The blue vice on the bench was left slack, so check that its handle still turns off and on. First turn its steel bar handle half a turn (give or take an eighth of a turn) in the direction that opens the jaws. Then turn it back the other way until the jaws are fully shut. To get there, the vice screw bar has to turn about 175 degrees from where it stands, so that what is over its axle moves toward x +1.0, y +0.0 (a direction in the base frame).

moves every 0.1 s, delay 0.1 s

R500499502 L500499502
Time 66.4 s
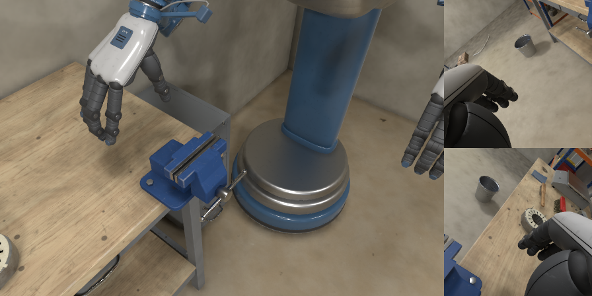C547 R457624393500600500438500421136t521485675i530648677m506649678r482650673l460647646e459624510 L601619372500600500562500578136t521515675i530352677m506351678r482350673l460353646e710615427

Lt510495502i500495498m500499500
Lt552463501i502479490m500487498r500495499l500499499
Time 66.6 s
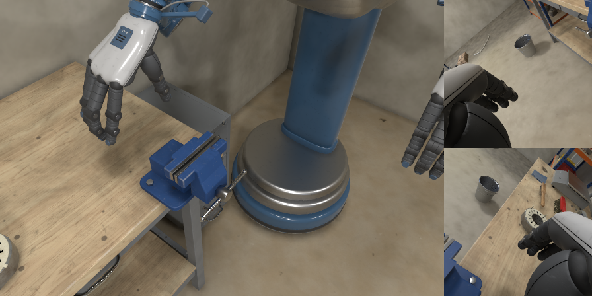C547 R457624393500600500438500421136t521485675i530648677m506649678r482650673l460647646e459624510 L601619372500600500562500579136t521515675i530352677m506351678r482350673l460353646e710615427

Lt582420481i505460476m500467494r498483494l496494496
Lt571385452i507452465m500451483r495459479l491486490
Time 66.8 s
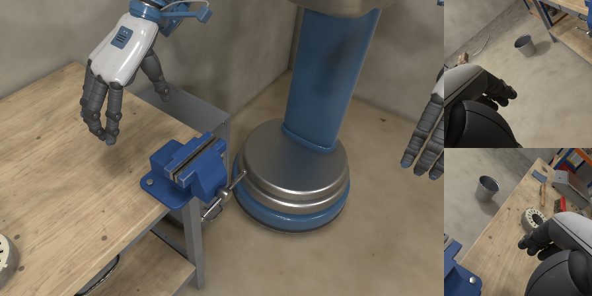C547 R457624393500600500438500421136t521485675i530648677m506649678r482650673l460647646e459624510 L601619372500600500562500579133t555496678i531342673m506343677r482347672l460354646e710615427

Lt514378433i506465473m501449471r494454471l485474478
Lt475412448i503483484m501474482r496472481l487476479
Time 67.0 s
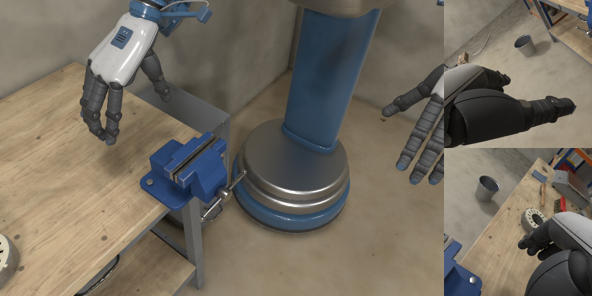C547 R457624393500600500438500421136t521485675i530648677m506649678r482650673l460647646e459624510 L601619372500600500562500579088t612419646i535311653m506308667r479320660l455347642e710615427

Lt473458474i501493493m500486487r498486487l492486486
Lt487489494i501498497m500496496r499493493
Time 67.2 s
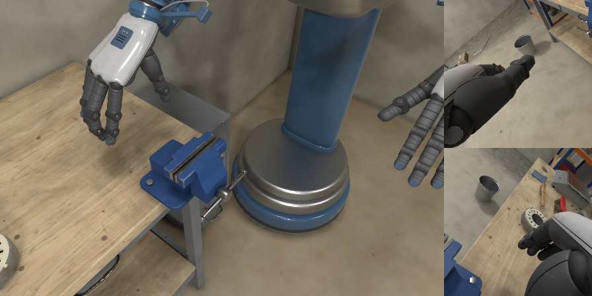C547 R457624393500600500438500421136t521485675i530648677m506649678r482650673l460647646e459624510 L601619372500600500562500579050t597367613i537301644m506290652r476301646l448334631e710615427

Lt494506510i502510510m500537523r500511509l499501500
Lt489517520i503525520m501618521r504583530l503536520
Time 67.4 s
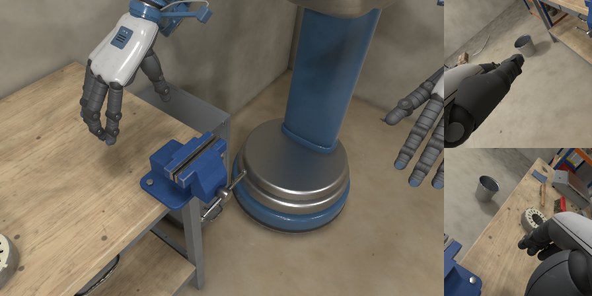C547 R457624393500600500438500421136t521485675i530648677m506649678r482650673l460647646e459624510 L601619372500600500562500579041t584356608i538300642m506287650r476296641l445330627e710615427

Lt477525523i504531523m501651464r509642493l516595509
Lt469527520i502532519m501609420r509626432l523612461
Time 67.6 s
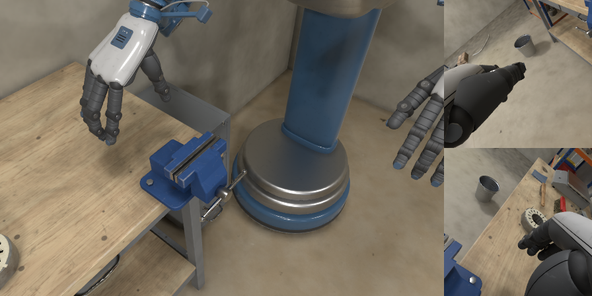C547 R457624393500600500438500421136t521485675i530648677m506649678r482650673l460647646e459624510 L601619372500600500562500578002t576367623i540317658m507371679r478350670l447352643e710615427

Lt475513506i500521511m501538425r506563414l516573430
Lt486507502l510522447
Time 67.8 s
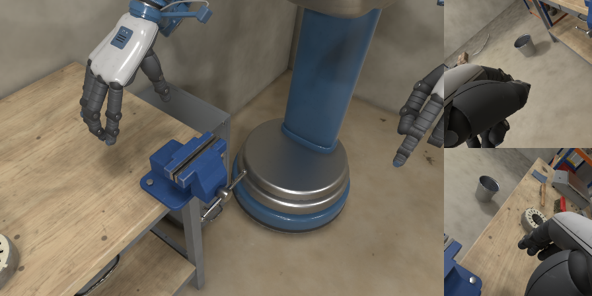C547 R457624393500600500438500421136t521485675i530648677m506649678r482650673l460647646e459624510 L601619372500600500562500579000t555384635i541337669m507444611r485447614l462443617e710615427

Lt496503499m500498489r500499485l504500482
Lt500504502r500499496l501499493
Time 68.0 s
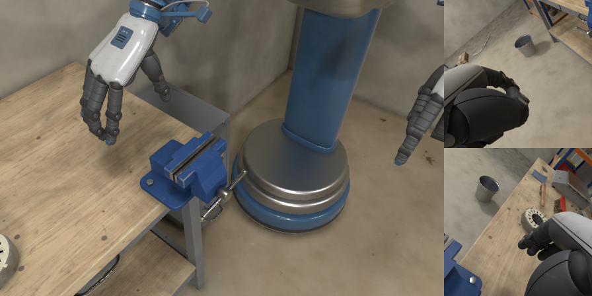C547 R457624393500600500438500421136t521485675i530648677m506649678r482650673l460647646e459624510 L601619372500600500562500579000t547386634i541343672m508443594r486447585l468448583e710615427

L497501501504500503500t500503500m500500498l501499497
L493505501510499507500t500502500l501499497
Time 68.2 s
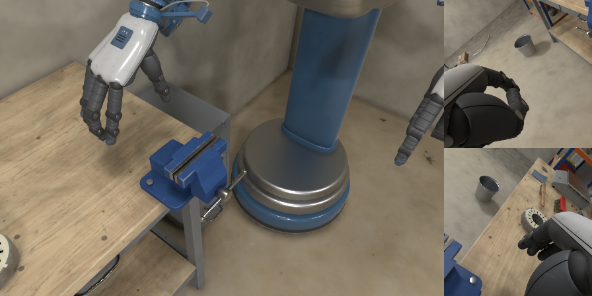C547 R457624393500600500438500421136t521485675i530648677m506649678r482650673l460647646e459624510 L601619372500600500562500578000t547388635i541344672m508442591r486447584l469448580e710615427

L487510501514499510500l500499498
L482515502516499512500
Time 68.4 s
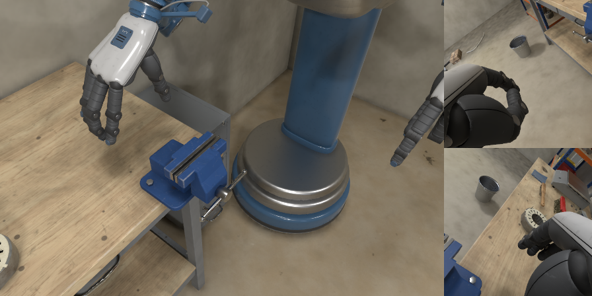C547 R457624393500600500438500421136t521485675i530648677m506649678r482650673l460647646e459624510 L599620373494599508562497579000t547389634i541344672m508443591r486446583l469447579e709617428

L478518503516499512500
L476520503516499512500
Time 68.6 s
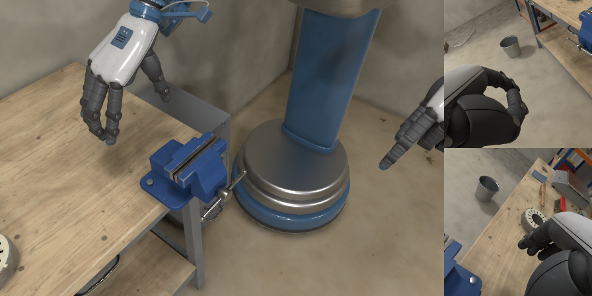C547 R457624393499600500438500421136t521485675i530648677m506649678r482650673l460647646e459624510 L594624373486597520562493578000t547390634i541344672m508443591r486446583l469447577e707621428

L476519503516499512500
L477519503516499512500
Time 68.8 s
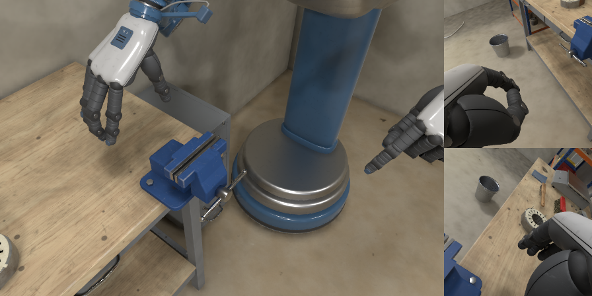C547 R457624393499600500438500421136t521485675i530648677m506649678r482650673l460647646e459624510 L589628374479593530562489578000t547390634i541344672m508443591r486446583l469447577e703626429

L477520504515498512500
L477521504515498512500
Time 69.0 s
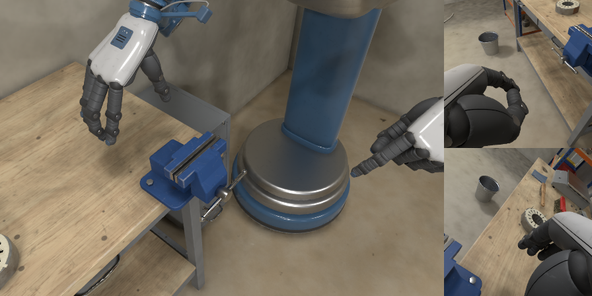C547 R457624393499600500438500421136t521485675i530648677m506649678r482650673l460647646e459624510 L584631375471587541563485576000t547390634i541344672m508443591r486446583l469447577e699630430

L477520504515498512500
L477520504516499512500
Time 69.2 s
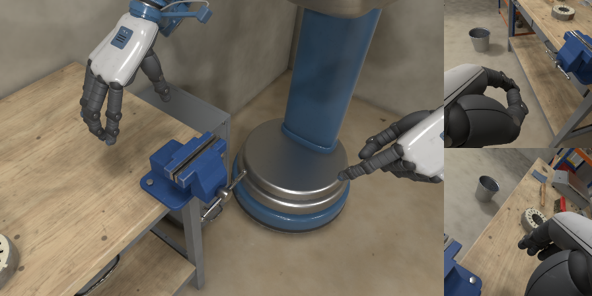C547 R457624393499600500438500421136t521485675i530648677m506649678r482650673l460647646e459624510 L580634376466581547563482576000t547390634i541344672m508443591r486446583l469447577e695636432

L476521504516499512500
L476522504516498512500
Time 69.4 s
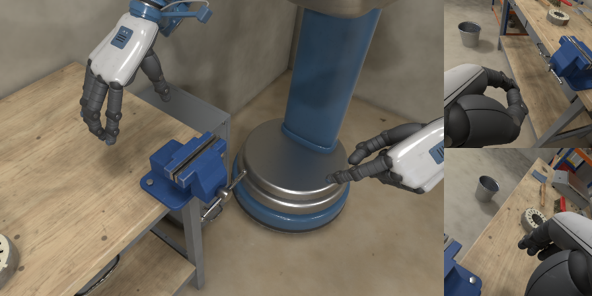C547 R457624393499600500438500421136t521485675i530648677m506649678r482650673l460647646e459624510 L574639377458570558565478573000t547390634i541344672m508443591r486446583l469447577e691641434

L476521505515498511500e471527513
L476521506515498511500
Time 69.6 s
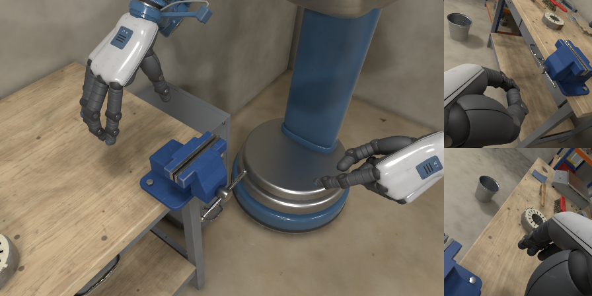C547 R457624393499600500438500421136t521485675i530648677m506649678r482650673l460647646e459624510 L569643378452559565566475571000t547390634i541344672m508443591r486446583l469447577e686646436

L475521506515499511500
L476522505516498512500
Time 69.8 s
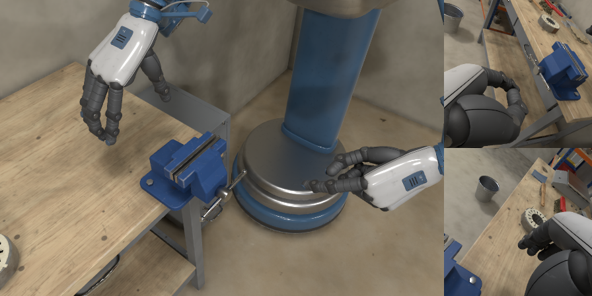C547 R457624393499600500438500421136t521485675i530648677m506649678r482650673l460647646e459624510 L564647379448548570568473569000t547390634i541344672m508443591r486446583l469447577e680651439

L476522505516498512500
L476522505516498511500
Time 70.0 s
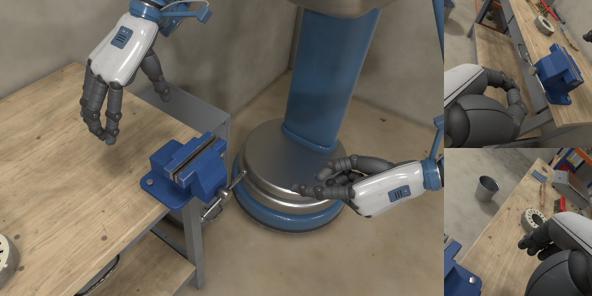C547 R457624393499600500438500421136t521485675i530648677m506649678r482650673l460647646e459624510 L559651380444535575569471566000t547390634i541344672m508443591r486446583l469447577e675656442

L475521506515499511500
L476521506516499511500
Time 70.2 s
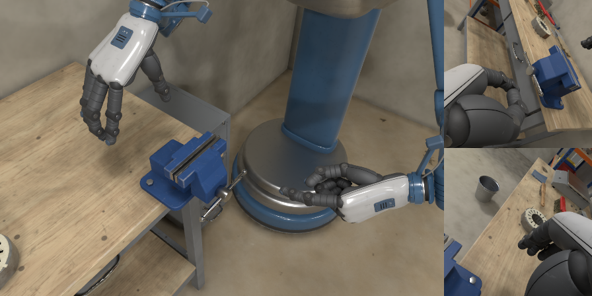C547 R457624393499600500438500421136t521485675i530648677m506649678r482650673l460647646e459624510 L553654381441521578571469563000t547390634i541344672m508443591r486446583l469447577e669660445

L479519506516498511500
L484515505516498511500
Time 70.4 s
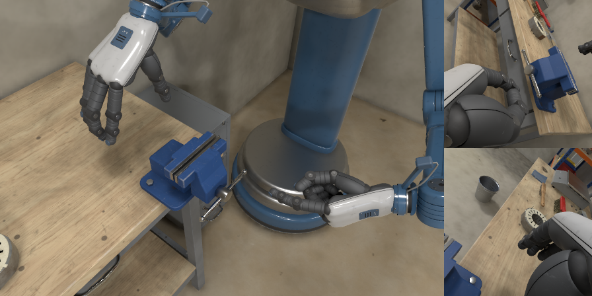C547 R457624393499600500438500421136t521485675i530648677m506649678r482650673l460647646e459624510 L549658382440508579574468559000t547390634i541344672m508443591r486446583l469447577e663663448

L491509504512498509500
L496504502
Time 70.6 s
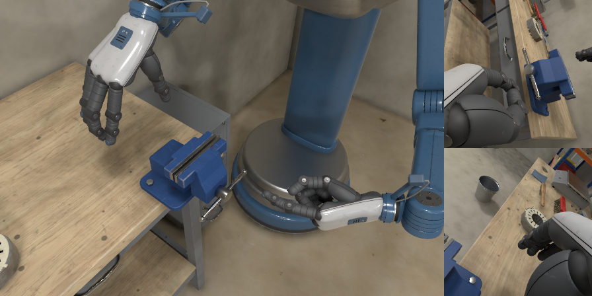C547 R457624393499600500438500421136t521485675i530648677m506649678r482650673l460647646e459624510 L546660382439498579575467557000t547390634i541344672m508443591r486446583l469447577e657666451

hold
hold
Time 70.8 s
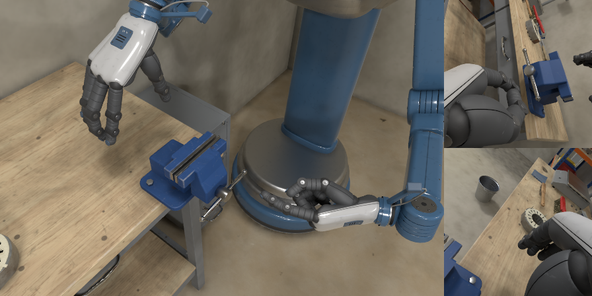C547 R457624393500600500438500421136t521485675i530648677m506649678r482650673l460647646e460624510 L545661382438490578576468556000t547390634i541344672m508443591r486446583l469447577e655667453

L500498502
hold
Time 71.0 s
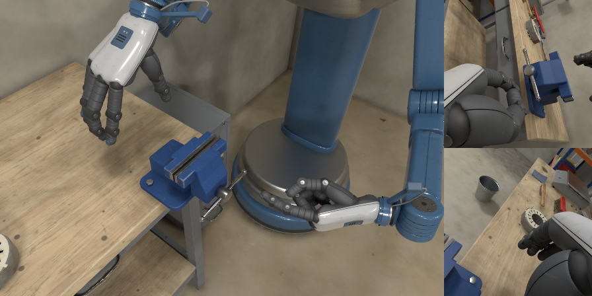C547 R457624393499600500438500421136t521485675i530648677m506649678r482650673l460647646e460624510 L545661382438491578576467556000t547390634i541344672m508443591r486446583l469447577e655667453

L498498503
L488499506500501500500
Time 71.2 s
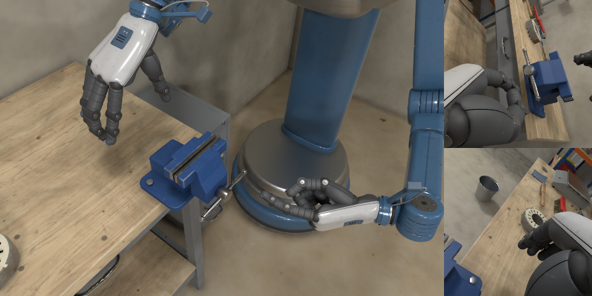C547 R457624393500600500438500421136t521485675i530648677m506649678r482650673l460647646e460624510 L545661382438491578576467556000t547390634i541344672m508443591r486446583l469447577e655667453

L478500510
L472500512500501500500
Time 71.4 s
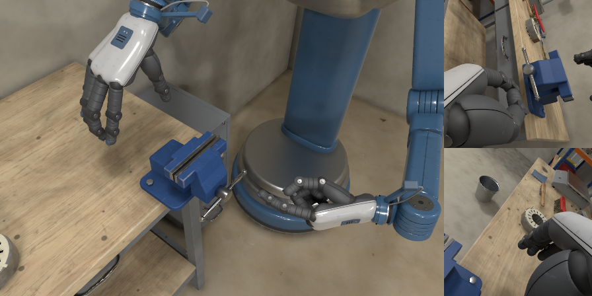C547 R457624393499600500438500421136t521485675i530648677m506649678r482650673l460647646e460624510 L542661384439491578576467556000t547390634i541344672m508443591r486446583l469447577e655667453

L473499512
L475498515
